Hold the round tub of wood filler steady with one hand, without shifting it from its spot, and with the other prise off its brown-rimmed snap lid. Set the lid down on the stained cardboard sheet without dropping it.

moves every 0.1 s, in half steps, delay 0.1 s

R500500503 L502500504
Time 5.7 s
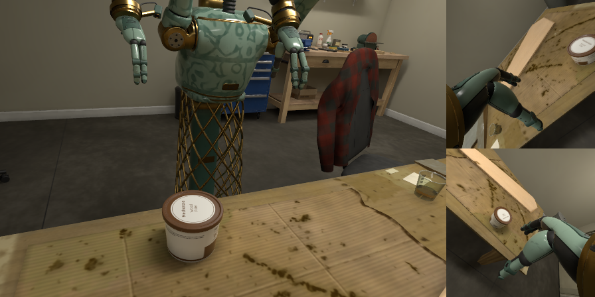C526 R455536404500600500536500407080t513490603i518589604m503590605e477468460 L538534410500600500464500593081t513510603i518411604m503411605e565479476

R500502503 L502502504
R502508504e501510496 L500510503e499512494
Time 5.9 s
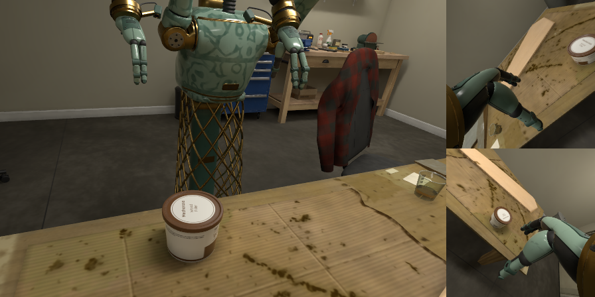C526 R455536404500600500536500407080t513490603i518589604m503590605e477468460 L538534410500600500464500593081t513510603i518411604m503411605e565479476

R502518504e502522497 L500518503e498524496
R500526503e501532496 L502526504e500532497
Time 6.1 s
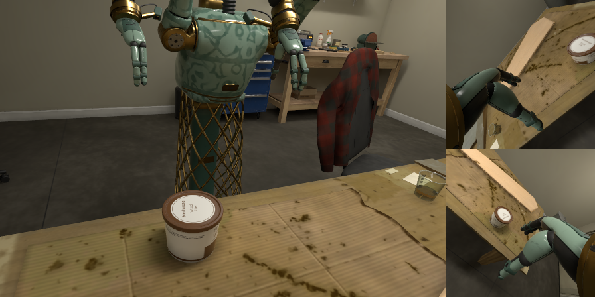C526 R455538404500600500536500407080t513490603i518589604m503590605e477468460 L538535410500600500464500593081t513510603i518411604m503411605e565479475

R500534503e501538496 L502534504e500540497
R502542504e499542494 L500542503e499544494
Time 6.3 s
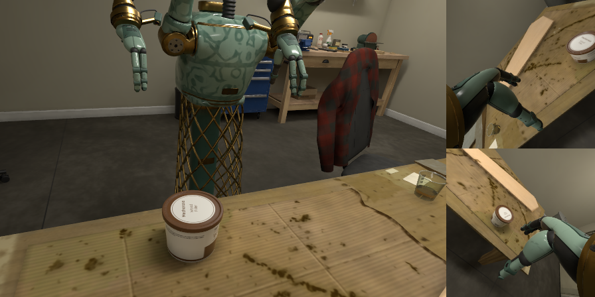C526 R455541404500600500536500407080t513490603i518589604m503590605e477472460 L538539410500600500464500593081t513510603i518411604m503411605e565483475

R503548502e498544493 L500550503e499546494
R502550501e497544490 L502552504e499546494
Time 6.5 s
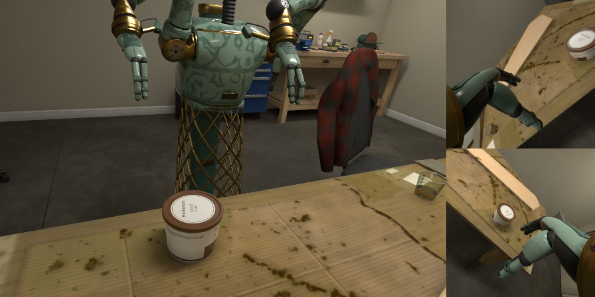C526 R455546404500600500536500407080t513490603i518589604m503590605e477476459 L538544410500600500464500593081t513510603i518411604m503411605e565487475

R500544503e501544493 L502546504e501546496
R500542503e499544494 L500542503e501546496
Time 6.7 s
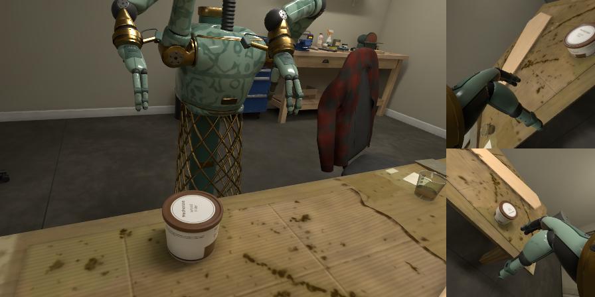C526 R455552404500600500536500407080t513490603i518589604m503590605e477481459 L538550410500600500464500593081t513510603i518411604m503411605e565492475

R502542504e501544496 L500542503e498546496
R502542504e501544496 L502542504e500546497
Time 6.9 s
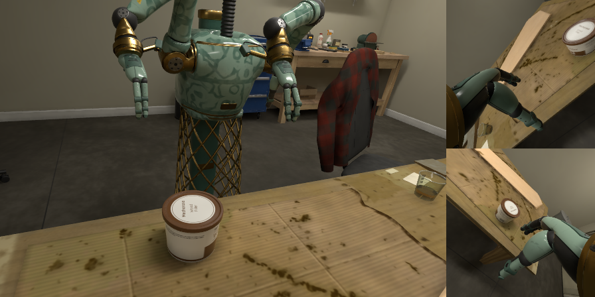C526 R455557404500600500536500407080t513490603i518589604m503590605e477485459 L538554410500600500464500593081t513510603i518411604m503411605e565496475

R500538503e501544496 L502538504e500544497
R500540503e501542496 L500540503e500544497
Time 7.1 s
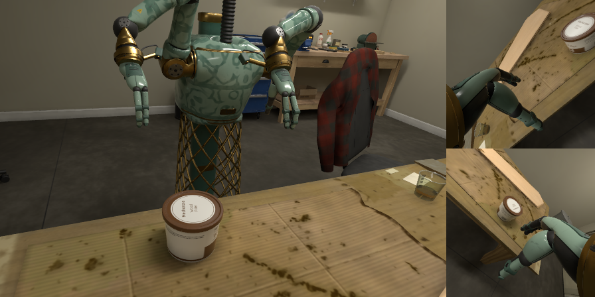C526 R455561404500600500536500407080t513490603i518589604m503590605e477490459 L538559410500600500464500593081t513510603i518411604m503411605e565501475

R500540503e501542496 L500540503e499544494
R500540503e501542496 L502542504e501544496
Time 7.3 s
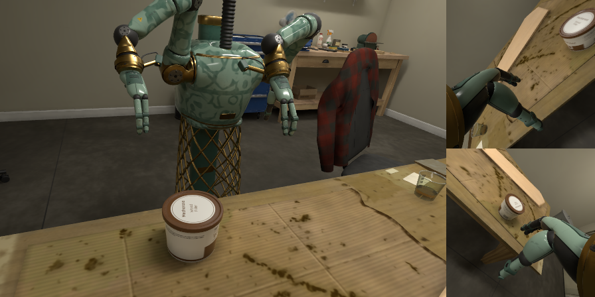C526 R455566404500600500536500407080t513490603i518589604m503590605e477494459 L538563410500600500464500593081t513510603i518411604m503411605e565506475

R502538504e501542496 L502540504e500544497
R502538504e501542496 L500538503e500544497
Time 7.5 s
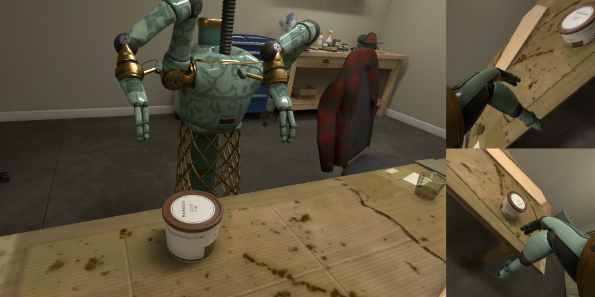C526 R455570404500600500536500407080t513490603i518589604m503590605e477499459 L538568410500600500464500593081t513510603i518411604m503411605e565510475

R500540503e499542494 L500540503e498544496
R500540503e501542496 L500540503e500544497
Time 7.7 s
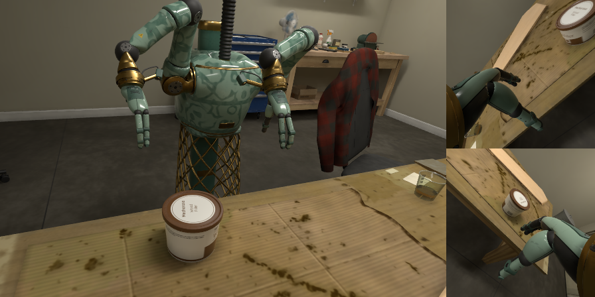C526 R455574404500600500536500407080t513490603i518589604m503590605e477503459 L538572410500600500464500593081t513510603i518411604m503411605e565514475

R500540503e501542496 L500540503e500544497
R500540503e501542496 L503542502e500544497
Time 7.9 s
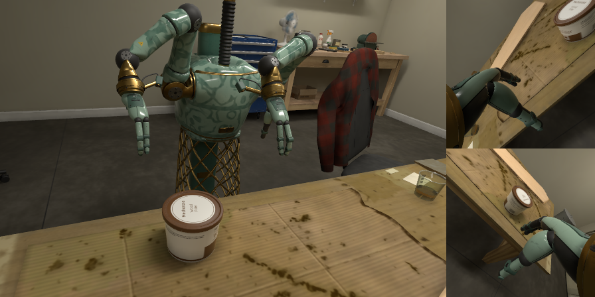C526 R455579404500600500536500407080t513490603i518589604m503590605e477508459 L538576410500600500464500593081t513510603i518411604m503411605e565519475

R502540501e501542496 L503542502e500544497
R503540502e501542496 L500540503e500544497
